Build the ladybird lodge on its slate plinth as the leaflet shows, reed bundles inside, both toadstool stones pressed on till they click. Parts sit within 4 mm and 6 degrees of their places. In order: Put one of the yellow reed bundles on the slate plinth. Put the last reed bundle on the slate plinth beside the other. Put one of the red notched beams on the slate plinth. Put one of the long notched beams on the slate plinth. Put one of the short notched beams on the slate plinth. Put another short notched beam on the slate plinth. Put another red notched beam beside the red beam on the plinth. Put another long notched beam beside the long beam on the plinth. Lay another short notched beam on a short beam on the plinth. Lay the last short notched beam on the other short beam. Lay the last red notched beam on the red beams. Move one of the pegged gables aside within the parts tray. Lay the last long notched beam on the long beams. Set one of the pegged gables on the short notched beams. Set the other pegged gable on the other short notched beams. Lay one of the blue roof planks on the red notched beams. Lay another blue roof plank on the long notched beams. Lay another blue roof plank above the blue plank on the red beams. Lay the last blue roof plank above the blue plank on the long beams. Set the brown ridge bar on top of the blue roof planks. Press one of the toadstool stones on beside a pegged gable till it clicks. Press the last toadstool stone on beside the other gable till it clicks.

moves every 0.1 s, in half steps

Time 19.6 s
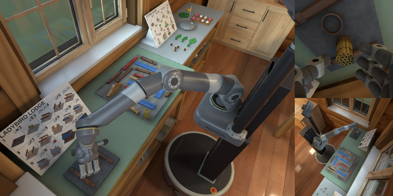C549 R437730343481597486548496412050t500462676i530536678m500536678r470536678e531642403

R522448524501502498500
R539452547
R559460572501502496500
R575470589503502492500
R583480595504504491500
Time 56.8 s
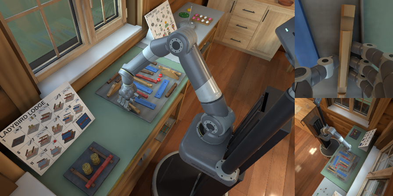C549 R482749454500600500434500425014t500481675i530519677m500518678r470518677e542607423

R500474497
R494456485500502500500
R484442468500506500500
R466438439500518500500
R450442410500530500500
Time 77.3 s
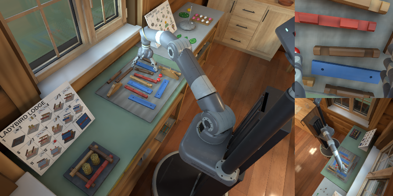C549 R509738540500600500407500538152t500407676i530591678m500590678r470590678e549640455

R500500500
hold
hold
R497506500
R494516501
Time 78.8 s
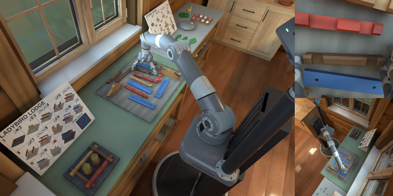C549 R508748541498600500407498538152t500410677i530588679m500592676r470587679e549644457

Rm500492501
Rt500499500i500501500m500495503r500501500
Rt500504501i500498500m500492503r500498500
Rt500509503i500495501m500489504r500495501
Rt500513504i500493502m500487504r500493502
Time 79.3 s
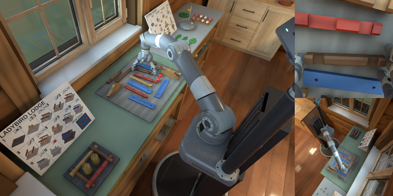C549 R508748541498600500407498538152t500415678i530583679m500592676r470582679e549644457

Rt500510503m500487504
Ri500497501m500486504r500497501
Rm500485505
Rm500484505
Rt500506501i500499500m500485505r500499500
hold
R501502498t500504501i500501500m500486505r500500499
R502494497498500496500t500503500i500501499m500486504r500501499
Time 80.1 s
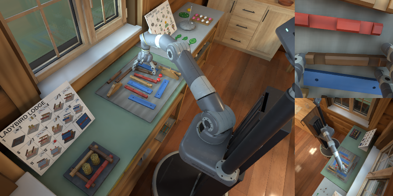C549 R508748541499600500407499538152t500417678i530579680m500592676r470578680e549644457

R498478489498500493500t500502500i500502499m500487504r500502499
R491460476t500502500i500502499m500489503r500503499
R481448453t500502500i500503499m500492502r500503499
R472440424i500503499m500493502r500503499
R462440401500502500500t500502501m500494502
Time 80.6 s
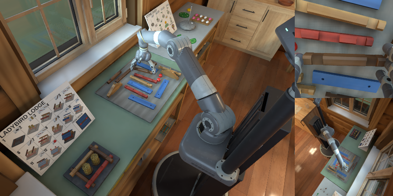C549 R504737530501600500407501538152t500412676i530582679m500588676r470581679e547631449

R456442386t500502501m500495502r500502500
R453448379498502499500t500502501i500502500
R453450377498502499500t500502501
R454454375498502499500
R452456374498504499500m500496501
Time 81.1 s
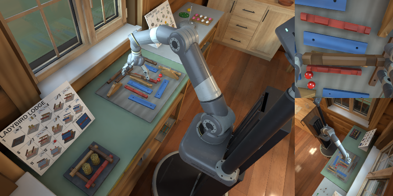C549 R492723498501600500408501540152t500411675i530584679m500588677r470583679e545609428

R451460375t500505502i500499500
R451462375498504499500t500506502i500498500r500499500
R452464374t500507502
R451464373497504500500m500495502
R451468373t500504501
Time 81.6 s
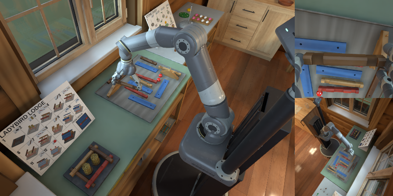C549 R479713463501600500410500543152t500413676i530582679m500589676r470582679e547597408

R451472373498502499500t500502501i500501500
R451474373498504499500r500501500
R451476373498504499500t500501501m500495502
R451478373498502499500i500501500
R452480371498502499500t500503501
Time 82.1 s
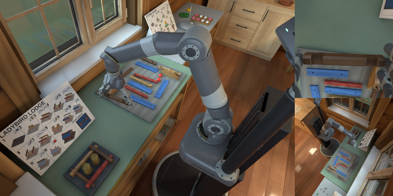C549 R467706431501600500411501546152t500412676i530583679m500589677r470583679e547593394

R450482370500504500500t500506501i500499500r500499500
R450486370499504502500t500507502i500498500m500495501r500498500
R450492370497502500500t500507502m500494502
R451498373498502499500t500504501
R450502370500502500500t500503501i500501500r500501500
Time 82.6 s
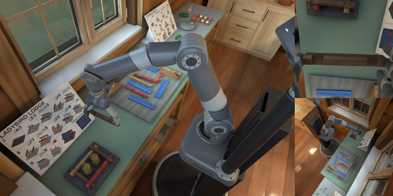C549 R452703392502600499413502549152t500414676i530582679m500590676r470581679e541594383

R452506368499504502500t500502501
R452514371t500501501m500494502r500502500
R452522374499502502500i500501500m500495502
R454536375t500501501
R456550379499502502500t500504501
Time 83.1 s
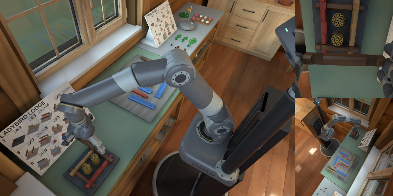C549 R439708356502600499414502552152t500412676i530584679m500589677r470583679e529603371

R461568393t500506501i500498500m500495501r500498500
R466586409499502502500t500508503i500497501m500494502
R475596434t500507502
R485592461t500505501i500499500
R493572482t500503501i500501500
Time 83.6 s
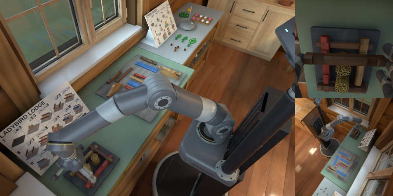C549 R431731334502600500415502553152t500415677i530581679m500590676r470581679e515619360

R498546496r500501500
R500526503t500502501m500493502
Rt500502501m500494502
Rr500501500
hold
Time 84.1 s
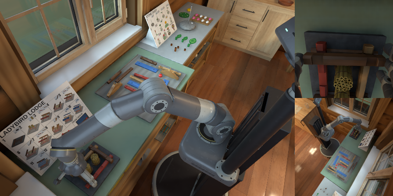C549 R431737333501600499415502553152t500413676i530583679m500589676r470582679e513621360

Rt500504501
R502502501502502501500t500505501r500499500
R504506501505502504500t500506502i500499500
R506508499505502506500t500505502
R503512500t500504501
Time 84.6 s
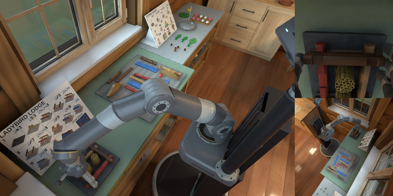C549 R432739333498600502416497554152t500414676i530582679m500589676r470582679e514620358

R499514502t500503501i500501500
R499514502
R500508500t500502501r500501500
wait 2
Rt500502501m500498501
Rt500501500m500501500r500499500
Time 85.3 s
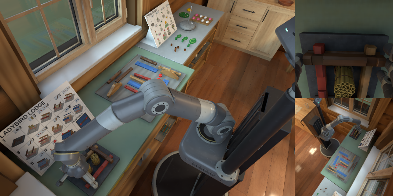C549 R431741333498600502416498554152t500412676i530583679m500589676r470583678e514621358

Rt500499500i500502500m500502500r500501500
Rt500497500i500503500m500503500r500503500
Rt500496500i500504500m500503500r500505500
Rt500496500i500503500r500505500
Rt500498500i500503500m500499501r500504500
Rm500497502
Ri500502500r500501500
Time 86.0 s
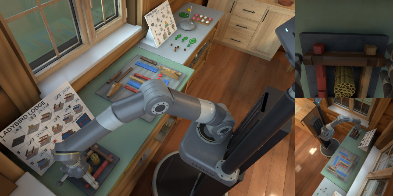C549 R432741333498600502416498554152t500407676i530589679m500593677r470590678e514621358

Ri500501499
hold
hold
R500488500
R502476501
R506464515
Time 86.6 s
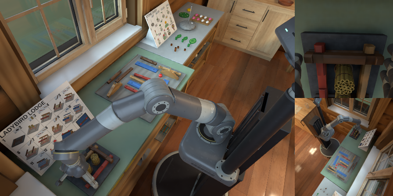C549 R431739333498600501416497554152t500407676i530590678m500591678r470590678e515620358

R515462534501498498500t500504500i500495500m500495500r500496500
R526464562501492498500t500512500i500487500m500487500r500488500
R537470588500484500500t500512500i500488500m500488500
R545474609498478499500t500510500i500489500m500489500r500490500
R551480621500476497500t500508500i500488500m500489500r500490500
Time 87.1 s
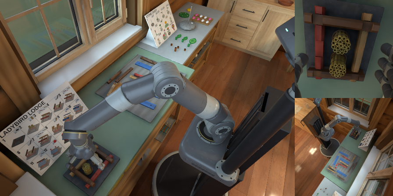C549 R439730352498600501410497544134t500420676i530576678m500577678r470578679e523608369

R553486625501472498500t500506500i500488500m500489500r500489500
R553488625501470498500t500506500i500488500m500489500r500490500
R552490627500468497500t500507499i500488500m500489500r500490500
R552492627500468497500t500508499i500488500m500489500r500489500
R553494625501466498500t500508499i500488500m500488500r500489500
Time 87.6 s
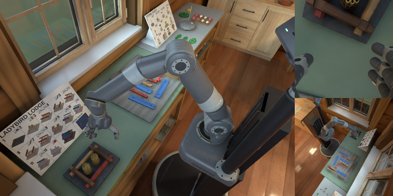C549 R454727387498600501401498516108t500429676i530558678m500560678r470562679e535599386

R553496625501464498500t500509500i500488500m500488500r500489500
R553498625502464497500t500510500i500488500m500488500r500489500
R552498627502464497500t500510500i500488500m500488500r500489500
R553500625501462498500t500511500i500488500m500488500r500488500
R552500627501460498500t500511500i500488500m500488500r500488500
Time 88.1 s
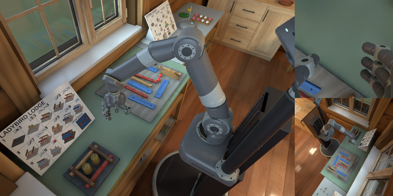C549 R468726422499600501402499481077t500442676i530540678m500543678r470545679e544596401

R552500627501462498500t500510500i500488500m500488500r500488500
R553502625500462497500t500511500i500488500m500488500r500487500
R553504625501462498500t500512500i500489500m500487500r500487500
R553506625501462498500t500512500i500495500m500494500r500488500
R550506626500462500500t500512500i500496500m500494500r500494500
